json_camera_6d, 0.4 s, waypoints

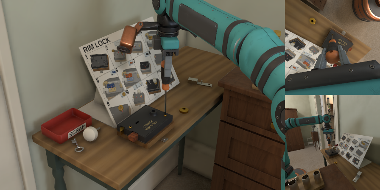R 75 -79 1146, -1 86 50, 13 50 -86, 31. Base. Camera 725, 1 -87 -50
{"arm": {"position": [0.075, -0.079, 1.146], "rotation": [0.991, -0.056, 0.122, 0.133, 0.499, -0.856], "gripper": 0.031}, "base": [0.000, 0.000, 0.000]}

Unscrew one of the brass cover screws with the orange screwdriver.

{"arm": {"position": [0.076, -0.077, 1.143], "rotation": [0.407, -0.448, 0.796, 0.913, 0.212, -0.348], "gripper": 0.023}, "base": [0.000, 0.000, 0.000]}
